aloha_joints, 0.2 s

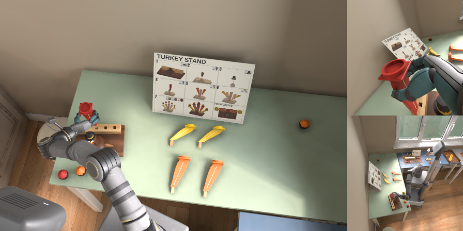R joints -52 63 35 74 78 -93 23, 398 455 210, 82 38 -43, 43 -90 1, 41, tips 13 12 104, 18 66 105, 4 66 105. Torso joints 586. Base. Camera -3 -155 1474, 38 21 -90, 43 -90 -2
[-0.905, 1.108, 0.614, 1.294, 1.365, -1.625, 0.408, 0.51, 0.013, 0.012, 0.104, 0.018, 0.066, 0.105, 0.004, 0.066, 0.105, 0.586, 0.000, 0.000, 0.000]

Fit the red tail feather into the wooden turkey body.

[-0.913, 1.125, 0.605, 1.280, 1.350, -1.618, 0.413, 0.33, 0.014, 0.029, 0.102, 0.018, 0.056, 0.103, 0.004, 0.060, 0.104, 0.586, 0.000, 0.000, 0.000]
